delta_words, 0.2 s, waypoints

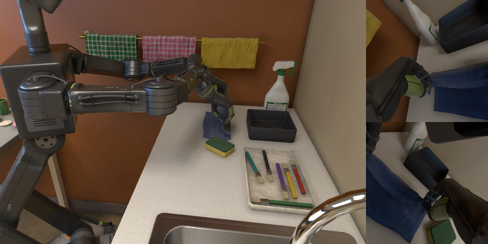R 160 501 991, 8 100 1, 99 -8 7, 0, tips 16 46 120, 18 62 125, 3 59 125, -12 54 121, -28 56 109. L 170 500 1175, 9 100 3, -97 9 -24, 0, tips 19 -45 122, 19 -60 127, 4 -54 125, -13 -50 122, -27 -52 109. Base. Camera 1483, 0 46 89, 100 0 0

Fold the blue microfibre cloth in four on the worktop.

R right 9 down 4 near 1 tipleft 1t503526485i501478491m501490495r500501500l500500500 L right 6 down 5 away 1 tipnear 1 tipleft 1t502470482i501526489m501510495r500500500l500499500
